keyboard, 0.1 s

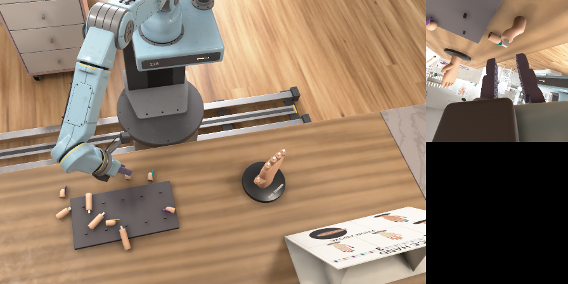R -144 1052 492, 59 79 15, -68 39 62, 25. Base. Camera 1129, 9 87 49, 100 -10 0

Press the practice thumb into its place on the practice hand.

> d2 f1 w2 k4 q6 j4
